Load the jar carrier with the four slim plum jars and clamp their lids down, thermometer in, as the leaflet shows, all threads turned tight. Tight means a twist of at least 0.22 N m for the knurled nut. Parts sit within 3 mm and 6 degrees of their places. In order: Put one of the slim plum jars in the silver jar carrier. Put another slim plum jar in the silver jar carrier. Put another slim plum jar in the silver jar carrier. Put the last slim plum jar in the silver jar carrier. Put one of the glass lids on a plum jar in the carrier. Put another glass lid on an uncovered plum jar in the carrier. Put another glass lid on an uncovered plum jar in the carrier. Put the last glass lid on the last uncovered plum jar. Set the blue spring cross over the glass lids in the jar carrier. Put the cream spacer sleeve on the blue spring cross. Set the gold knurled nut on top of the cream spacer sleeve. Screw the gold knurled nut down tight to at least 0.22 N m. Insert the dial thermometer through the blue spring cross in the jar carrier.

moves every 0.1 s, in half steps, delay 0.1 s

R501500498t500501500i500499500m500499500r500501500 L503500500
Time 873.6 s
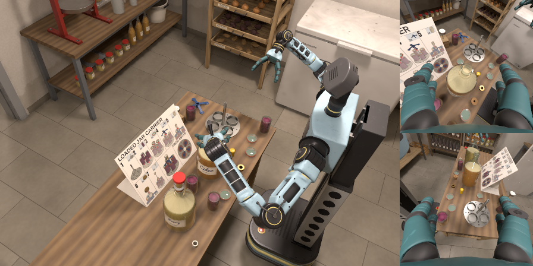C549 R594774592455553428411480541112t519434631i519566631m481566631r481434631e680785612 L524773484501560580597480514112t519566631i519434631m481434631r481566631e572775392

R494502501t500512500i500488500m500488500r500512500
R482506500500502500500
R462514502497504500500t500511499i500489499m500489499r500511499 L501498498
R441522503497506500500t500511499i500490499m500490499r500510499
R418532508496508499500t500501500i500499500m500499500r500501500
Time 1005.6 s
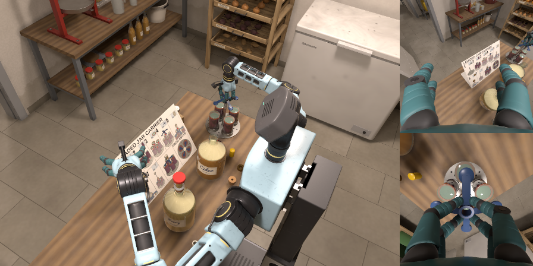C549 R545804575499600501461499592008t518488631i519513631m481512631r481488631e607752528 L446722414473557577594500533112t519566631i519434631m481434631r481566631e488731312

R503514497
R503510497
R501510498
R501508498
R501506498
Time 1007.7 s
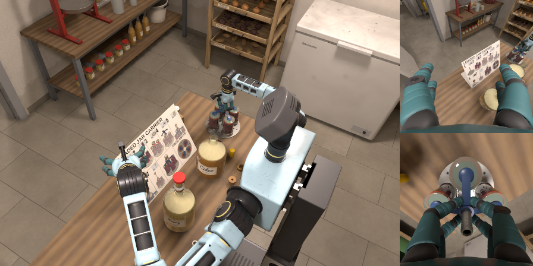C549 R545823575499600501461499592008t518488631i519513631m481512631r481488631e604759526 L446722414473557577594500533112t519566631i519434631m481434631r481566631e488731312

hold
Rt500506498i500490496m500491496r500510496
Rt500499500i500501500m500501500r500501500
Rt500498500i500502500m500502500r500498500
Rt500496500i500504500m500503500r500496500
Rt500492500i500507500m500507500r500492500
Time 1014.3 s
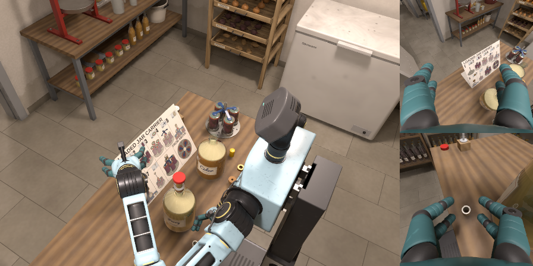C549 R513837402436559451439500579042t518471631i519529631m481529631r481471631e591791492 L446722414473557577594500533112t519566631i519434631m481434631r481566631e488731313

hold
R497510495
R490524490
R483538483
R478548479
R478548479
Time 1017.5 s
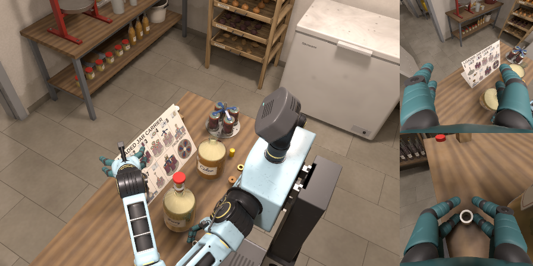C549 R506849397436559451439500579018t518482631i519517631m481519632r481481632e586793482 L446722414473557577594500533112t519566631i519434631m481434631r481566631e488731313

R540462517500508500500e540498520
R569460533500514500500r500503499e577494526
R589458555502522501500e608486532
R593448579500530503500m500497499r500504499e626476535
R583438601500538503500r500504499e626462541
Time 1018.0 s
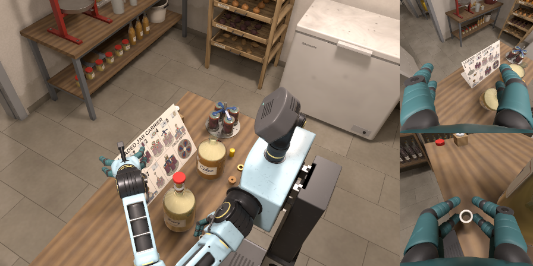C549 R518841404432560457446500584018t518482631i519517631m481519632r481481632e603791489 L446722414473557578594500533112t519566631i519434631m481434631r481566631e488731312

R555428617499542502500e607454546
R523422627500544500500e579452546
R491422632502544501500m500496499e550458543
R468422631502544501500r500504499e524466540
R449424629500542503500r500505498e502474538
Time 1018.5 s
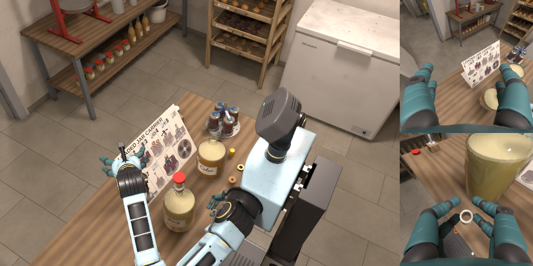C549 R525825430423560479474500597018t518482631i519517631m481519632r481481632e619781499 L446722414473557578594500533112t519566631i519434631m481434631r481566631e488731313

R438426627500540503500m500496498e485482534
R432430625502538501500e473490530
R427432624502538501500m500495498e463494527
R423432623502538501500e454498525
R420434623502536501500e448498522
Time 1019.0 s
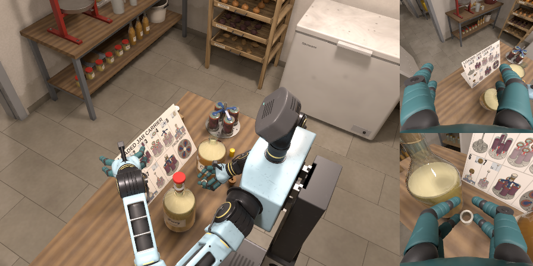C549 R511810458420560501502500600018t518482631i519517631m481519631r481482631e613778507 L446722414473557577594500533112t519566631i519434631m481434631r481566631e488731313

R422434625502536501500e444500521
R425436624502536501500e442498520
R429438628502536501500m500494499r500505499e441496519
R432440631500536500500e442494517
R440442637500538500500e444492519
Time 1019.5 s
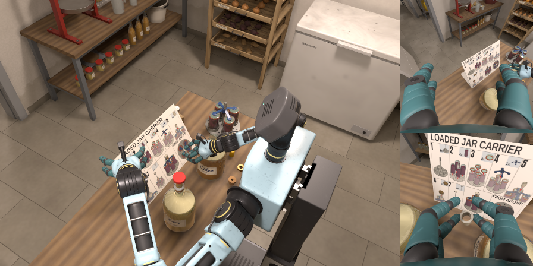C549 R495796486423560523528500596018t518482631i519517631m481518631r481482631e601777511 L446722414473557577594500533112t519566631i519434631m481434631r481566631e488731312

R449444639502538501500e448488517
R461446643502540501500r500506498e455484520
R475450648502540501500m500494498
R496456651502542501500
R515462652502542501500r500506498
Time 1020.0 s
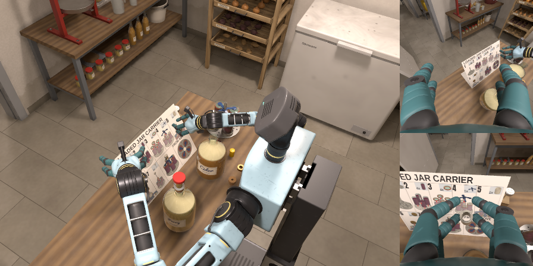C549 R485785517433560543554500584018t518482631i519517631m481518631r481482631e592774516 L446722414473557577594500533112t519566631i519434631m481434631r481566631e488731312

R538470650502542501500e514474524
R560478645502540501500e533468527
R579488637502538501500e551466526
R595496627500536500500r500507498e566466520
R609504617500534500500m500493498e577462516
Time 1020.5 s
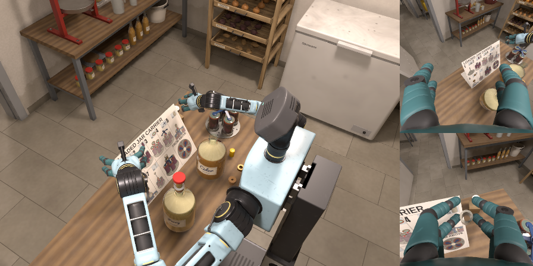C549 R496780549448559561576500565018t518482631i519517631m481518631r481482631e600767521 L446722414473557578594500533112t519566631i519434631m481434631r481566631e488731312

R619510607500532500500e588454512
R626516595501530498500e592464498
R627522585503526500500e584494473
R624530573501522498500e578510458
R616536561501520498500e569512456
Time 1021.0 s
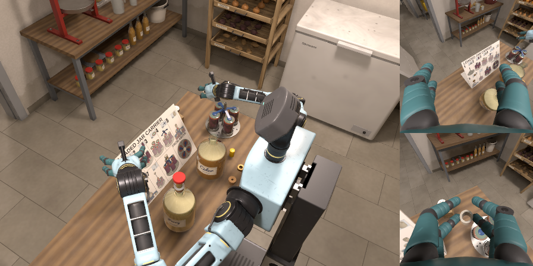C549 R522783571461559571588501547018t518482631i519517631m481518631r481482631e620762518 L446722414473557578595500533112t519566631i519434631m481434631r481566631e488731312

R597538546501516498500e556506463
R574538532501512498500
R550534520501508498500
R531528510m500493497
R514518501r500508498
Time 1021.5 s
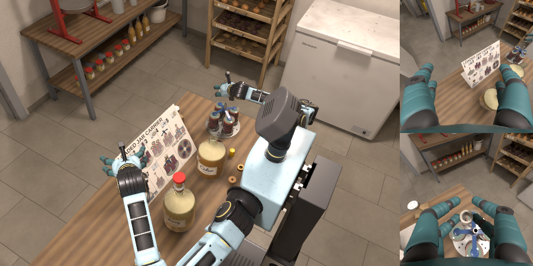C549 R539791579468559574592501539018t518482631i519517631m481518631r481482631e629764512 L447722414473557577594500533112t519566631i519434631m481434631r481566631e488731312

hold
R503504500m500492498
hold
Rr500508497
hold
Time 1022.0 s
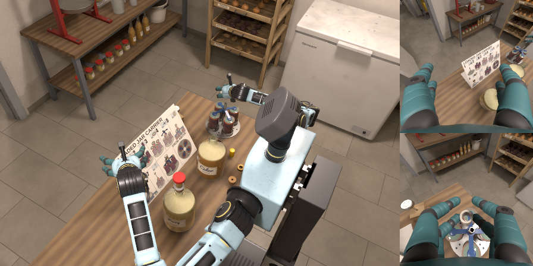C549 R540793580469559574592500539018t518482631i519517631m481518631r481482631e629764511 L446722414473557577594500533112t519566631i519434631m481434631r481566631e488731312

R503498497
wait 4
Rm500491497
R500498497
hold
hold
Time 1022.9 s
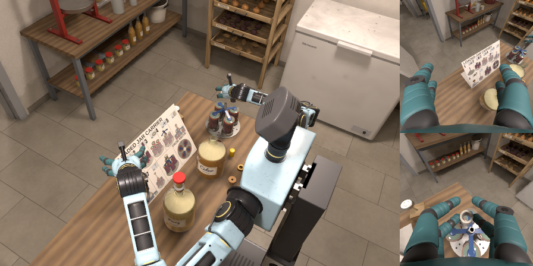C549 R540793580469559574592500539018t518482631i519517631m481518631r481482631e629764511 L446722414473557577594500533112t519566631i519434631m481434631r481566631e488731312

hold
R509504495m500491497
R515512491
R523522488e512518476
R524528486e511530465
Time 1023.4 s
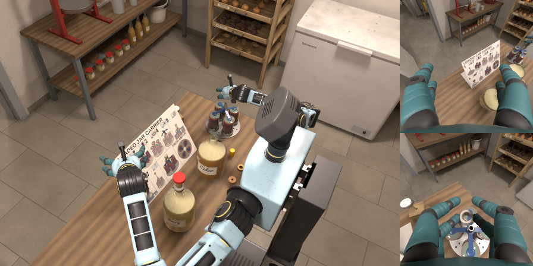C549 R542795578469559574592500539018t518482631i519517631m481518631r481482631e630765509 L446722414473557577594500533112t519566631i519434631m481434631r481566631e488731312

R522534489
R516534490
R511530493m500490497
R505524497
R504518498
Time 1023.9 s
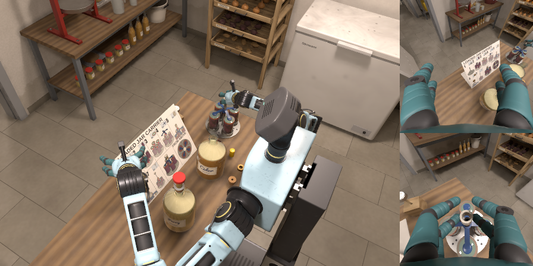C549 R545802577469559574592500539018t518482631i519517631m481518631r481482631e632770503 L446722414473557577594500533112t519566631i519434631m481434631r481566631e488731313

R501512498
R501510498
R501510498r500509498
R501512498
R501512498
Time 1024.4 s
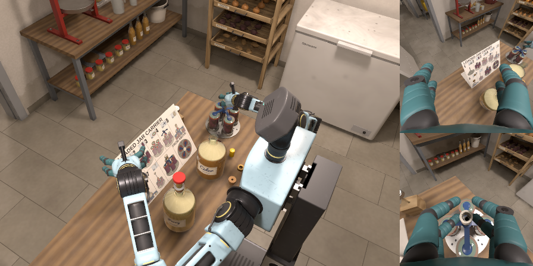C549 R545805577469559574592500538018t518482631i519517631m481518631r481482631e631771502 L446722414473557577594500533112t519566631i519434631m481434631r481566631e488731313

R501508498r500509497
hold
hold
Rr500509497
hold
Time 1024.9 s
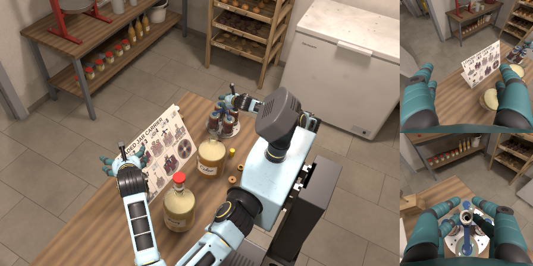C549 R545806577469559574592500539018t518482631i519517631m481518631r481482631e631772502 L446722414473557577594500533112t519566631i519434631m481434631r481566631e488731313

R501500498
R501506498
R501516498
R501524498e497504497
R501530498m500490496r500509496
R501532498
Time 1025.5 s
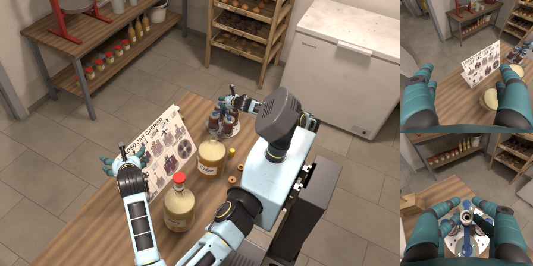C549 R545809577469559574592500538018t518482631i519517631m481518631r481482631e631772502 L446722414473557577594500533112t519566631i519434631m481434631r481566631e488731313

R501530498e488520483
R503526497r500509497e488524480
R501518498e488524480
hold
hold
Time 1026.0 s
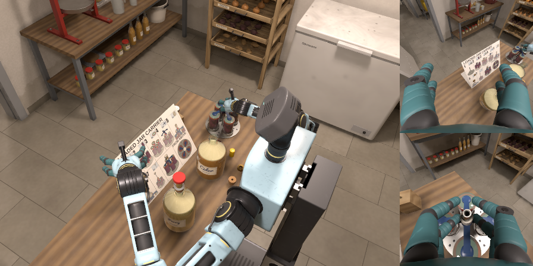C549 R545815577469559574592500539018t518482631i519517631m481518631r481482631e629777498 L447722414473557577594500533112t519566631i519434631m481434631r481566631e488731313

hold
R501502498
Rm500489497
Rt500494500i500507500m500495498r500503499
Rt500490500i500510500m500501498r500497499
Ri500509500m500503498r500495499
Rm500504499r500494499
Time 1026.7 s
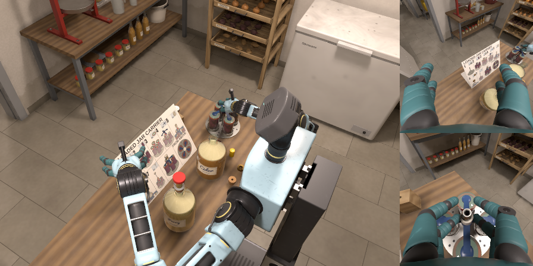C549 R545815577469559574592500539032t518475631i519524631m481519630r481481630e628777498 L446722414473557577594500533112t519566631i519434631m481434631r481566631e488731313

Rm500504500r500494501
Rm500506501r500495501
R503496497r500496501
R507488488
R512480476m500502501
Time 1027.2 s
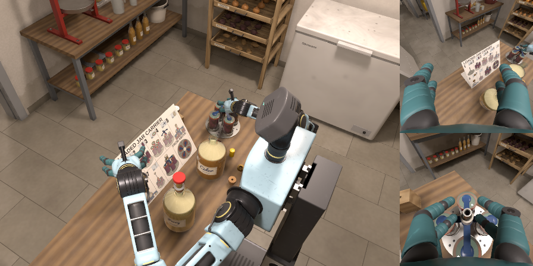C549 R545815577469559574592500539039t518472631i519527631m481526630r481473631e629777498 L446722414473557577594500533112t519566631i519434631m481434631r481566631e488731313

R520472457498498499500
R526472439497492497500
R538492415489480494500e565458471
R548518397480470489500e578440471
R556542383468466482500e577426478
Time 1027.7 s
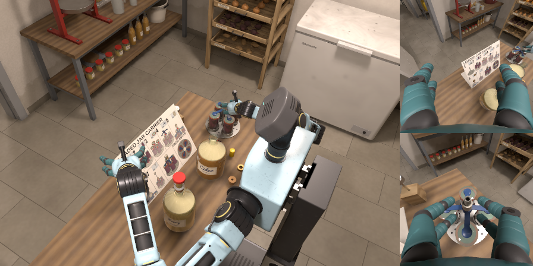C549 R550811564465563570589500545039t518472631i519527631m481527631r481473631e640771491 L446722414473557577594500533112t519566631i519434631m481434631r481566631e488731313

R560556376461466476500t500501500i500499500m500499500r500501500e563432479
R560564373456472469500t500505499i500493499m500493499r500506499e541458474
R555568372452480464500t500501500i500499500m500499500r500501500e525476482
R549568370449488461500
R542566366447494457500
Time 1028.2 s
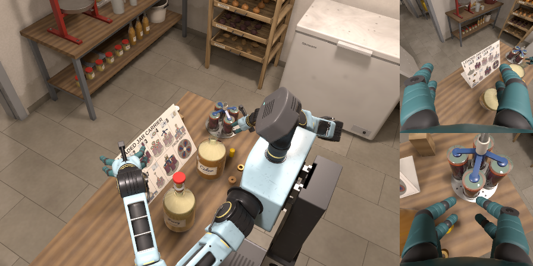C549 R562824537468586540578499562033t518475631i519524631m481524631r481475631e649762487 L447722414473557577594500533112t519566631i519434631m481434631r481566631e488731313

R531560370450498460500
R520552377453502462500e471522533
R512542394461506468500e467528528
R505534411469506475500
R499524435477506484500
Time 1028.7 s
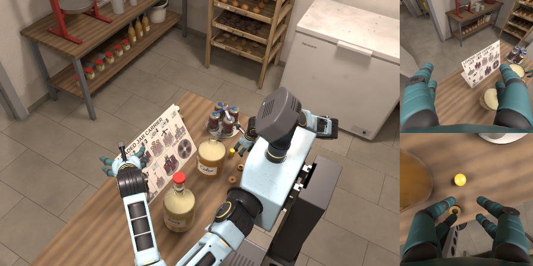C549 R567836510493599509578500562036t518474631i519526631m481526631r481474631e644766492 L446722414473557577594500533112t519566631i519434631m481434631r481566631e488731313

R498516455485504490500
R500510474491502495500
R501506486
hold
hold
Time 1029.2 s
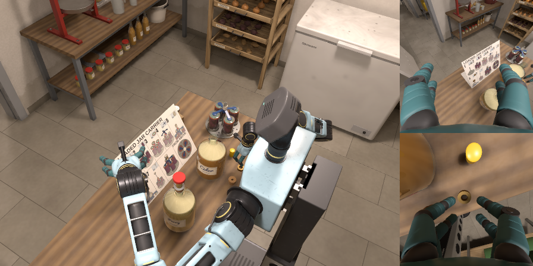C549 R567839502500600500580500561036t518474631i519526631m481526631r481474631e642769491 L446722414473557577594500533112t519566631i519434631m481434631r481566631e488731313

hold
R498514499
R497530497
R497546497
R497556497
R497556497500500500500
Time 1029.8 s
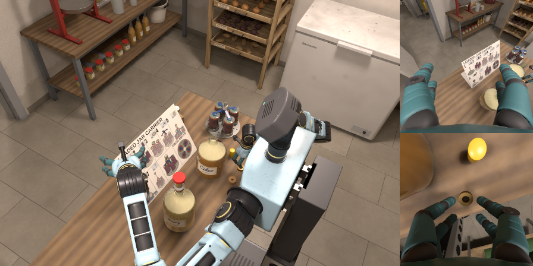C549 R566845501500600500580500560036t518474631i519526631m481526631r481474631e640772490 L446722414473557577594500533112t519566631i519434631m481434631r481566631e488731313

R498550499
R500538500e490510500
R502526501
R503514500
hold
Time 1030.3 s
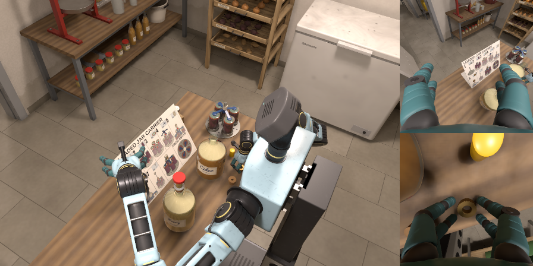C549 R566854501500600500580500560036t518474631i519526631m481526631r481474631e637774490 L446722414473557577594500533112t519566631i519434631m481434631r481566631e488731313

hold
hold
Rt500506500i500494500m500494500r500505500
Rt500512500i500488500m500488500r500511500
Rt500512500i500488500m500488500r500511500
Rt500506498i500491497m500491498r500509498
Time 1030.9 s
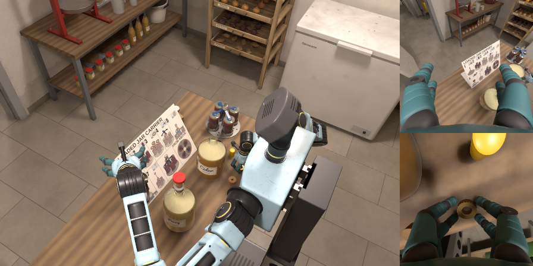C549 R566854501500600500580500560021t518482631i519519631m481519631r481480631e637774490 L446722414473557577594500533112t519566631i519434631m481434631r481566631e488731313

Rt500515493i500476489m500477489r500523490
Rt500523488i500466480m500467480r500533481
Rt500524487i500466478m500466478r500534478
Ri500466478m500466478r500534478
Ri500466477
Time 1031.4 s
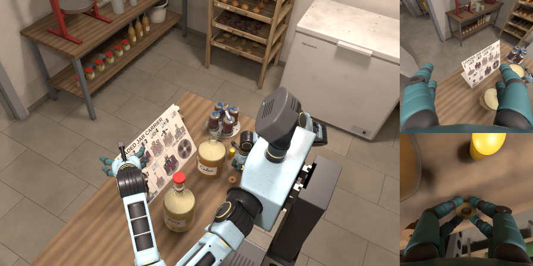C549 R566854501500600500580500560008t519488629i519512630m481512630r481487629e637774490 L446722414473557577594500533112t519566631i519434631m481434631r481566631e488731313

Rm500466477r500534477
Rt498514492i500469479m500468478r500534478
Rt497513493i500471481m500469480r500533479
R501496498t497511494i500472482m500471482r500531481
R501484498i500473483m500472482
R502468501500498500500m500472483r500530482
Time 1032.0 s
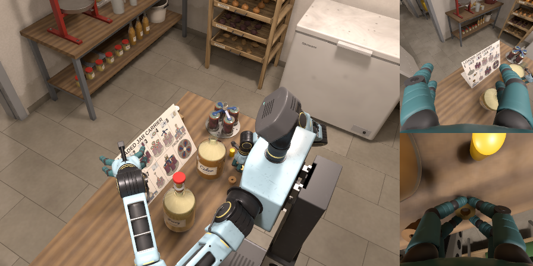C549 R566854501500600500580500560000t521494627i519510629m481512629r481485630e637774490 L446722414473557577594500533112t519566631i519434631m481434631r481566631e488731313

R500450513500488500500t498511494i500474484
R497434529500472500500
R491424555500444500500
R485420575498420499500
R474422592500400500500e473428602
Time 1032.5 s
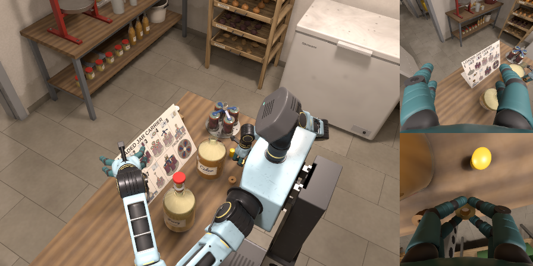C549 R565842507500600500565500576000t521494627i519510629m481512629r481485630e638766500 L446722414473557577594500533112t519566631i519434631m481434631r481566631e488731313

R467424597500390500500e463422602
R460430596500386500500
R457436591500384500500t497510495m500473484r500530483
R455442587500384500500
R453448583500382500500
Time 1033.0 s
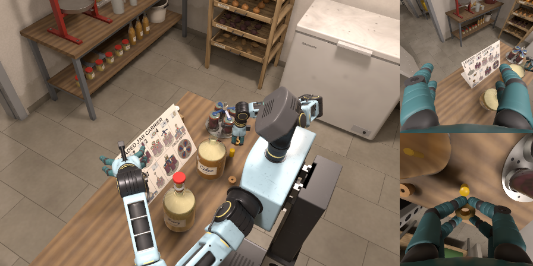C549 R557827528500600500488500599000t521494627i519510629m481512629r481485630e629751519 L446722414473557577594500533112t519566631i519434631m481434631r481566631e488731312

R453452580500382500500
R452456575500382500500i500475485m500474484r500529483
R453460570500384500500m500474485r500529484
R454464566500382503500i500476486r500528484
R456466560500382503500t498510495
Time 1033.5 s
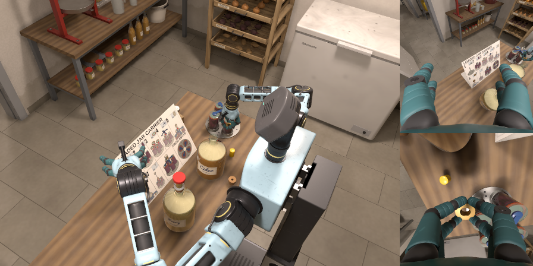C549 R547817545501600500416501553000t521494627i519510629m481512629r481485630e618752525 L446722414473557577594500533112t519566631i519434631m481434631r481566631e488731312

R459466557502382501500
R463468552502382501500
R465470549502382501500
R471472546502382501500
R476472542502382501500
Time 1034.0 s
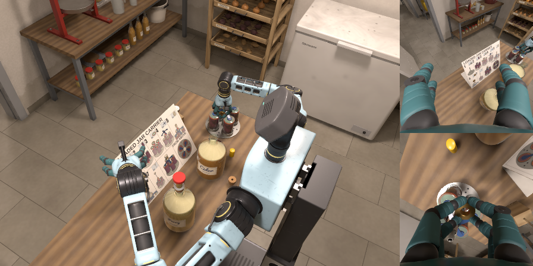C549 R538811557500600499405500468000t521494627i519510629m481512629r481485630e608754527 L446722414473557577594500533112t519566631i519434631m481434631r481566631e488731312

R482472537502382501500t497509495m500475486r500528485
R488472534502382501500
R496474530503382500500
R503474528503384500500
R513472526502386501500
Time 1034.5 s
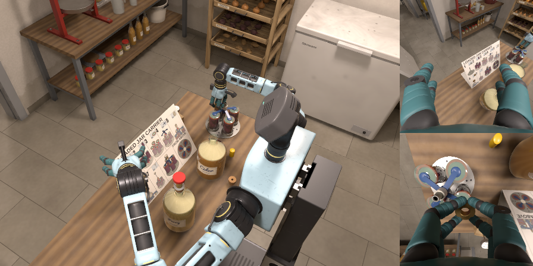C549 R535805566500600500465500406001t521493627i519510629m481512629r481485630e602752529 L446722414473557577594500533112t519566631i519434631m481434631r481566631e488731312

R519472524500388500500t498510495m500474485r500529484
R526474519500398500500
R530476514502412501500
R529482508502432501500
R526486506500448500500
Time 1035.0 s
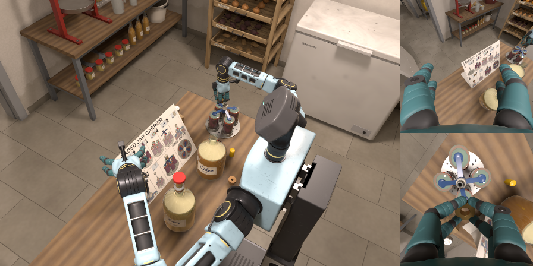C549 R539800570500600500540500408001t521493627i519510629m481511629r481485630e606747530 L446722414473557577594500533112t519566631i519434631m481434631r481566631e488731312

R519490502500466500500
R513494500500478500500
hold
R506496499500494500500
hold
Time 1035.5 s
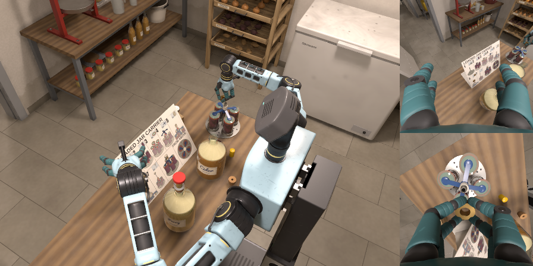C549 R542798571500600500559500419001t521493627i519510629m481511629r481485630e608745530 L446722414473557577594500533112t519566631i519434631m481434631r481566631e488731312

hold
hold
R507504504
R511510509
R519520515
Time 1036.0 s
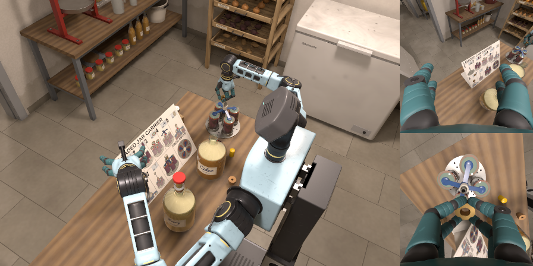C549 R543799572500600500560500420001t521493627i519510629m481511629r481485630e608745530 L446722414473557577594500533112t519566631i519434631m481434631r481566631e488731312

R520528516
R519532515
R514532511
R508528506
R504522501
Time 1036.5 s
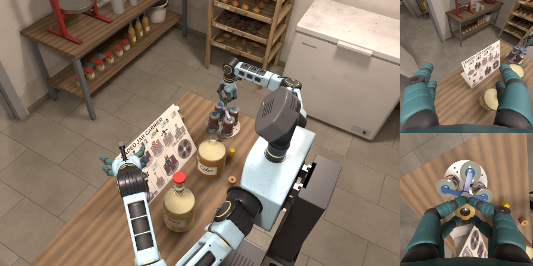C549 R546806575500600499560500420001t521493627i519510629m481511629r481485630e608747530 L447722414473557577594500533112t519566631i519434631m481434631r481566631e488731312

R503516500
R501512498
R501510498
R503510497
R503510497
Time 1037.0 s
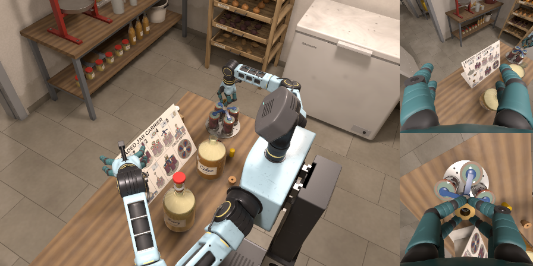C549 R546809575500600500560500420001t521493627i519510629m481511629r481485630e608748529 L446722414473557577594500533112t519566631i519434631m481434631r481566631e488731312

R503508497
R501508498
R501508498
hold
hold
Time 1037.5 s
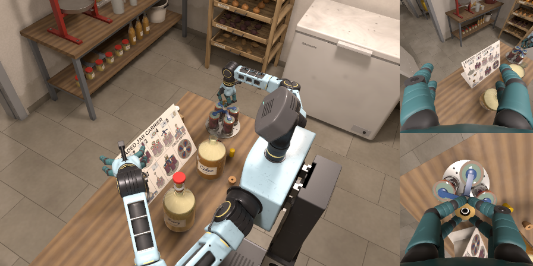C549 R546811575500600500560500420001t521493627i519510629m481511629r481485630e608749529 L446722414473557577594500533112t519566631i519434631m481434631r481566631e488731312

hold
R501500498501546498500m500476486r500528485
R501500498501592498500
R501502498501626498500
R503502500500636497500
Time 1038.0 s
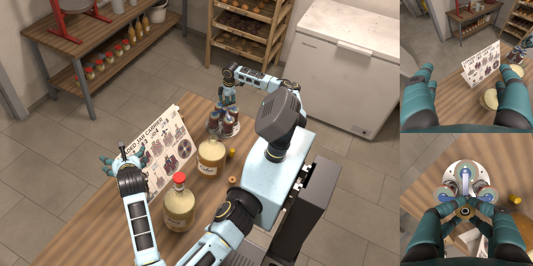C549 R546811575499600500521500402001t521493627i519510629m481511629r481485630e608749529 L446722414473557577594500533112t519566631i519434631m481434631r481566631e488731312

R503502500500638497500
R503502500498638499500
R506502499500638500500
R506502499498638499500
R506502499498638499500
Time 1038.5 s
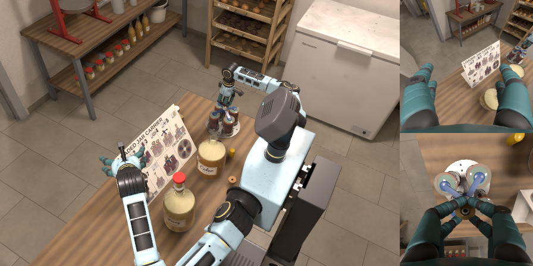C549 R546812575499600501427500432000t521493627i519510629m481512629r481485630e607751528 L446722414473557577594500533112t519566631i519434631m481434631r481566631e488731312

R506502499498638499500
R507502498498638499500
R507502498498638499500e494508498
R508502496497638500500
R508502496499638502500t497509495i500477487r500527486
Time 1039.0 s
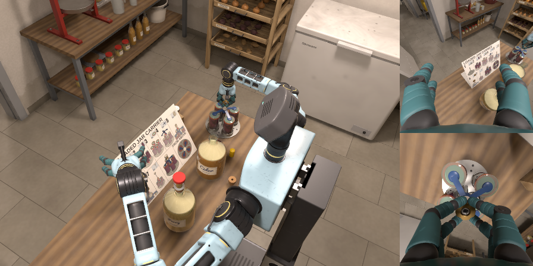C549 R546812576500600501404500528000t521494627i519510629m481512629r481486630e606753528 L446722414473557577594500533112t519566631i519434631m481434631r481566631e488731312

R508502496499638502500
R508502496498638499500
R508502496497638500500
R507502495499638502500
R507502495500638500500
